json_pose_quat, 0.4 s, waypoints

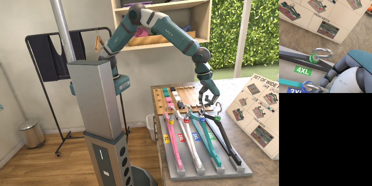R 62 -570 223, -3 39 -92, 4 -92 -40, 1, tips 17 36 122, 16 60 124, 7 43 72. Base. Camera -670 -660 603, 78 48 -39, 49 -87 -10
{"arm": {"position": [0.062, -0.570, 0.223], "rotation": [0.202, -0.979, -0.022, 0.013], "gripper": 0.001, "thumb": [0.017, 0.036, 0.122], "index": [0.016, 0.060, 0.124], "middle": [0.007, 0.043, 0.072]}, "base": [0.000, 0.000, 0.000]}

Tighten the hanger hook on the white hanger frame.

{"arm": {"position": [0.053, -0.551, 0.249], "rotation": [0.196, -0.957, -0.191, 0.093], "gripper": 0.014, "thumb": [0.015, 0.026, 0.125], "index": [0.015, 0.067, 0.125], "middle": [0.006, 0.043, 0.075]}, "base": [0.000, 0.000, 0.001]}
